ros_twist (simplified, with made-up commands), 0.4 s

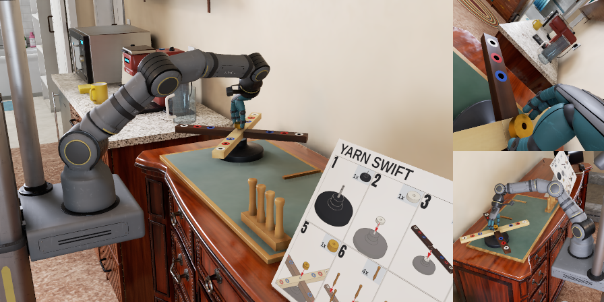R 547 119 116, 0 0 -100, 10 100 0, 40, tips 13 13 104, 18 66 105, 3 66 105. Base. Camera -118 -1275 565, 38 86 -33, 91 -41 -2

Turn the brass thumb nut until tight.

twist: {linear: {x: 0.001, y: -0.003, z: -0.001}, angular: {x: 0.00, y: 0.01, z: 0.78}}
gripper: {position: 0.040}
thumb: {thumb_x: 0.000, thumb_y: 0.000, thumb_z: 0.000}
index: {index_x: 0.000, index_y: 0.000, index_z: 0.000}
middle: {middle_x: 0.000, middle_y: 0.000, middle_z: 0.000}
cmd_vel: {linear: {x: 0.000, y: 0.000}, angular: {z: 0.000}}
